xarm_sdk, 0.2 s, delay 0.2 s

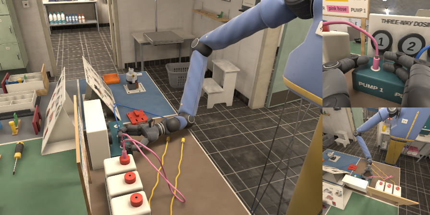R 807 -319 85, 97 23 -1, 23 -97 5, 34, tips 0 -29 159, 15 27 160, -15 28 160. Base. Camera 900 581 764, -26 -83 -49, -96 29 0
arm.set_servo_cartesian([806.7, -318.7, 85.1, 97.7, -87.1, 95.5])
arm.set_gripper_position(192)
arm.move_thumb(0.0, -29.4, 159.3)
arm.move_index(15.2, 27.1, 159.9)
arm.move_middle(-15.2, 27.8, 160.1)
base.move(0.0, 0.0, 0.0)

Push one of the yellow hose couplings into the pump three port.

arm.set_servo_cartesian([800.8, -320.5, 87.3, 96.7, -87.1, 96.5])
arm.move_thumb(0.0, -29.5, 159.5)
arm.move_index(15.2, 28.4, 160.3)
arm.move_middle(-15.2, 27.8, 159.8)
base.move(-0.1, 0.0, 0.0)
